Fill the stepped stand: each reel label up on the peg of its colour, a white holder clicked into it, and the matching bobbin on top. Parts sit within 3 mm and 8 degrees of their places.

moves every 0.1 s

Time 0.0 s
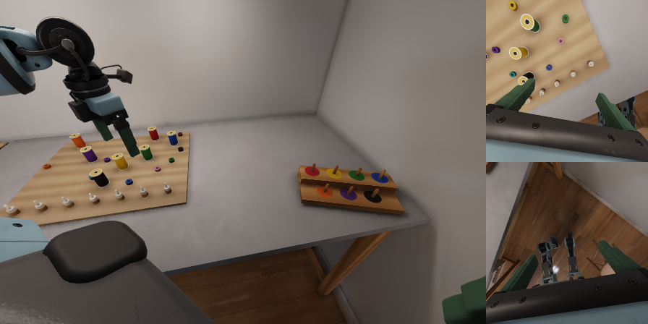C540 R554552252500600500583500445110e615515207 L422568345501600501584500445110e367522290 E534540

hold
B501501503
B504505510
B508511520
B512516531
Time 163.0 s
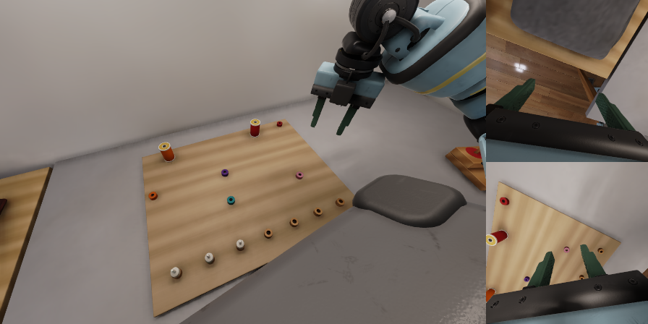C550 R542573335500600499589500453048e610551316 L361566214500600501586500551110e386520141 E470550

R430506504500493501500e446488534
R430507504500493501500e446482528
R430508504500493501500e444478523
R430508504500493501500e442482518
R430508505500493501500
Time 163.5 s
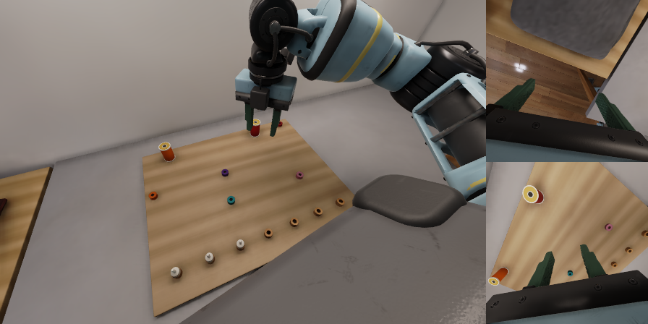C550 R505577337500600500594499465048e579542331 L361566214500600501586500551110e386520141 E470550

R430508505500493501500
R430509505500493501500
R430508505500493501500
R430509504500493501500
R431511504500494501500
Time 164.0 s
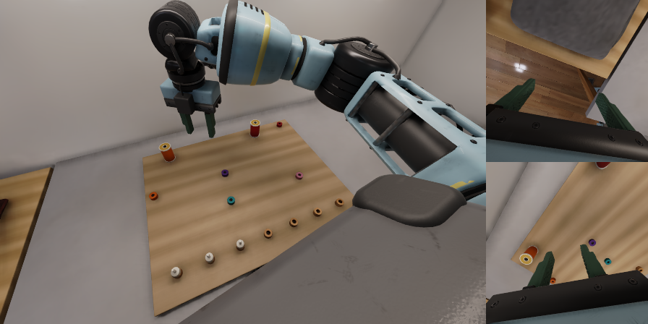C550 R471580339501600500597499476048e542542331 L361567214500600501586500551110e385521141 E470550

R438515505500494501500
R447518504500493501500
R464520503500494501500
R480519502
R493514502499499501500
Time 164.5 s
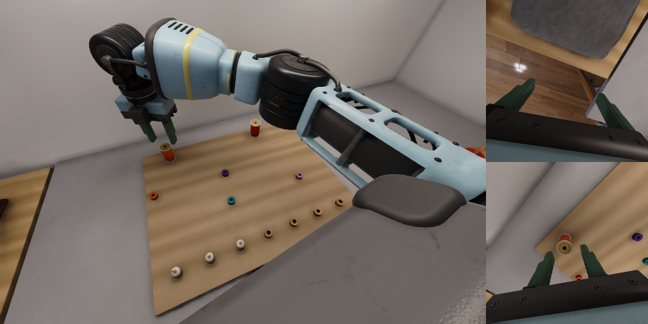C550 R443589340501600500599499486048e517543322 L361567214500600501586500551110e386521141 E470550

R498507501
R499502501
hold
hold
hold
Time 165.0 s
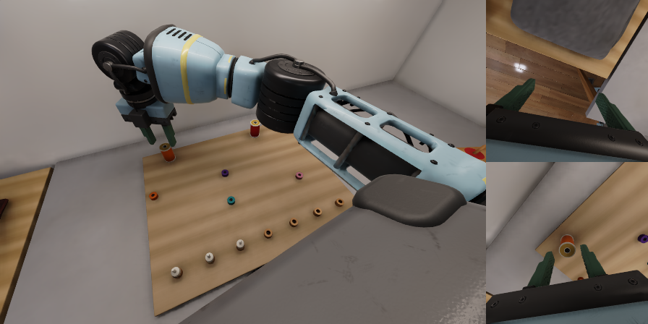C550 R442590341500600499599500486048e516544321 L361567214500600501586500551110e386521141 E470550

R501509499 Le500504501
R500518499
R500520499
R500515500
R501512500
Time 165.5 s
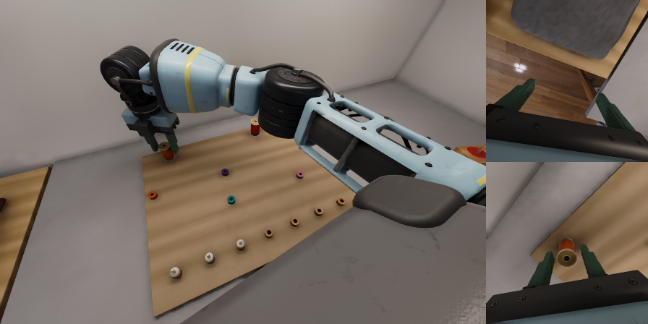C550 R442596340500600499599500486048e517548321 L361565214500600501586500551110e386520141 E470550

R500506501
R500503500
R500501500
hold
R500500500500499500460
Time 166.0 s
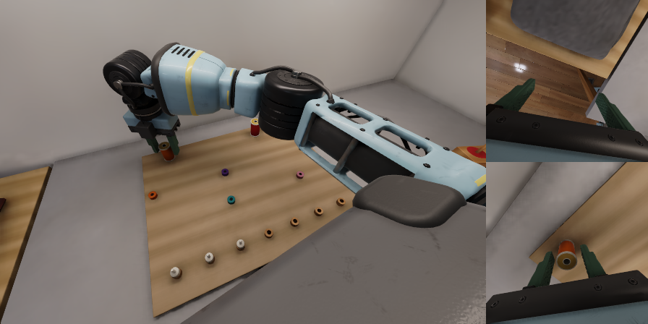C550 R442598340500600499599500487048e517548321 L361565214500600501586500551110e386520141 E470550

R500500500500499500460
R500500500500500500460
R500500500500501500467
hold
hold
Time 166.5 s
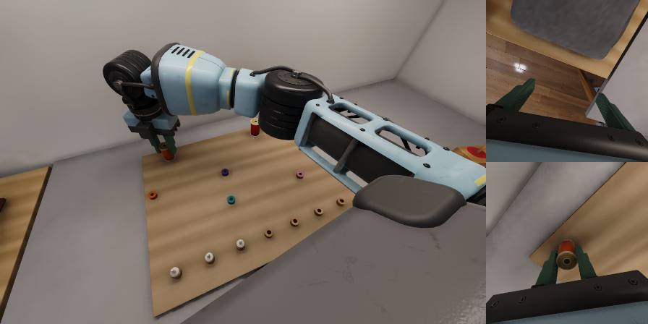C550 R442598340500600499599500486031e517549321 L361565214500600501586500551110e386520141 E470550

R500491500
R502483500
R514481499500501500500
R528485498500503500500
R542489498500504500500
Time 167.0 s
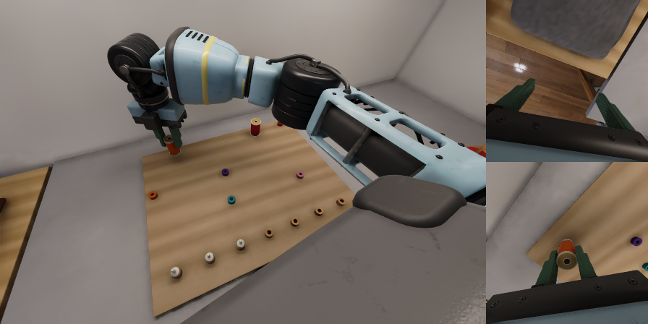C550 R450591340500600500599500484031e524546325 L361565214500600501586500551110e386520141 E470550

R551492496500504500500
R554494496500504500500
R554495496499505500500
R555496496499505499500
R556496495499504499500
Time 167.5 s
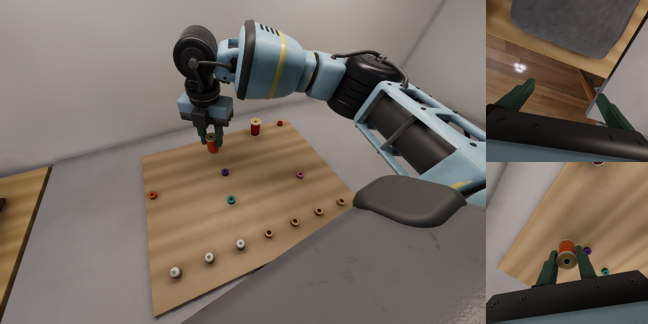C550 R480588338499600500597501476031e553547333 L361565214500600501586500551110e386520141 E470550

R555496496499504500500
R555496496499504500500
R555496496500504499500
R555495496500505499500
R555496496500505500500
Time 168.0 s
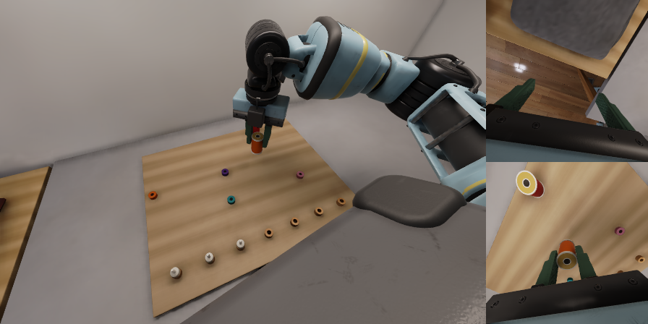C550 R509585336499600500595501468031e583547330 L361565214500600501586500551110e386520141 E470550

R554496496499504500500
R554496496499504499500
R554495496500504499500
R555495496500504500500
R555496497500504500500
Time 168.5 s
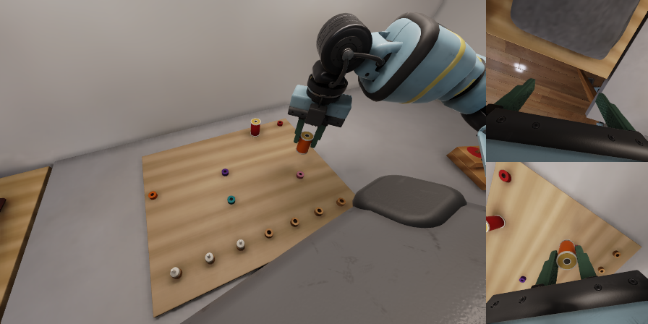C550 R539583334499600500592501461031e610546317 L361565214500600501586500551110e386520141 E470550

R554496496500505499500
R554496496500505499500
R554495496500504500500
R555495496499504500500
R555495496500504499500e527495455
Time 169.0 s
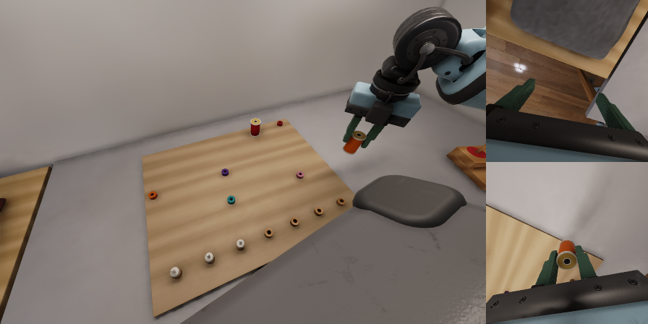C550 R568581332499600500588501453031e632541293 L361565214500600501586500551110e386520141 E470550

R554496497500504499500e523498455
R554496497500504500500e518499457
R555496496500505500500e515498457
R554495496500505499500e511497462
R554495496500504499500e508500466
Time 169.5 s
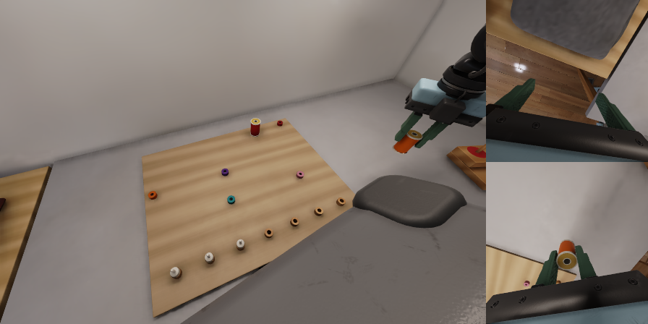C550 R598578330499600500584501446031e641540270 L361565214500600501586500551110e386520141 E470550

R554496496500504500500e506494466
R555496496500504500500e504489468
R555495496500504499500e502489474
R554495496500504499500e500485479
R554496496500505499500e499485484
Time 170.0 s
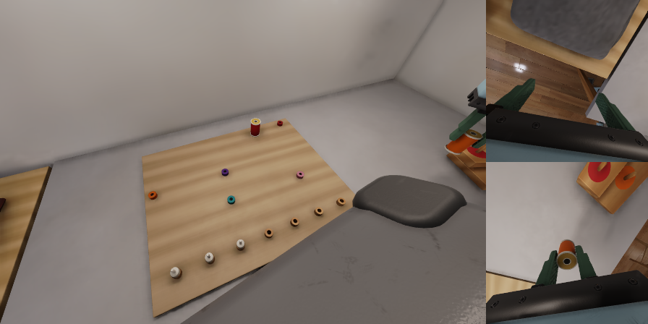C550 R627576328498600500580502440031e643535254 L361565214500600501586500551110e386520141 E470550

R554495496500505499500e499492488
R554495496500504500500e500498493
R555497496500504500500e500499497
R555500496500504499500e500500501
R553505496500504499500e500501505
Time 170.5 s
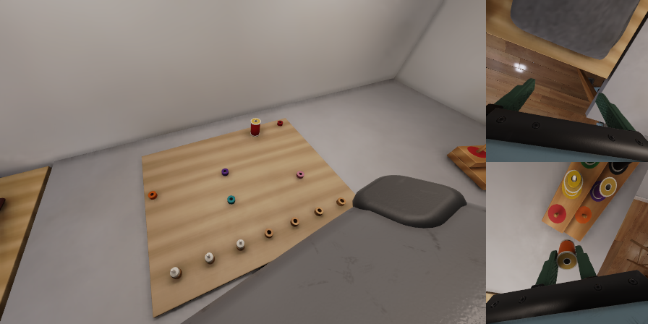C550 R657575326498600500575502434031e643533251 L361565214500600501586500551110e386520141 E470550

R547513497500504499500e501503508
R539521498500504499500
R524523499500503499500
R510519500
R502510500
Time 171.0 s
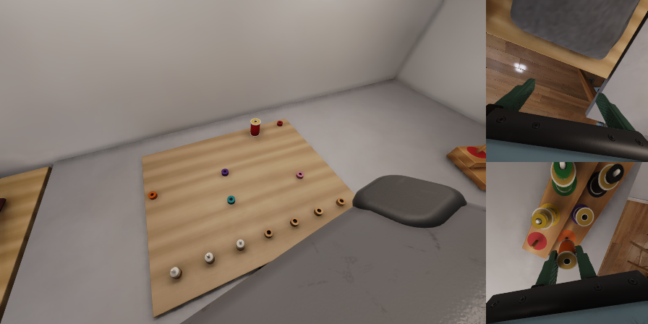C550 R671585326498600500571501430031e643535253 L361565214500600501586500551110e386520141 E470550

R500504500
hold
hold
hold
R500504501
R500509501
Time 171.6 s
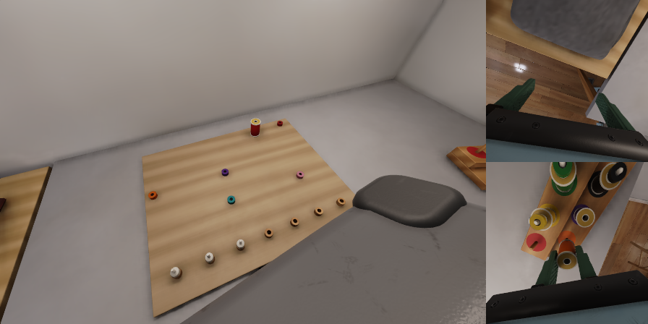C550 R671587326499600500571501430031e643536253 L361565214500600501586500551110e386520141 E470550

R500511501
R500512500
R499516500
R500519500e500508498
R500516500
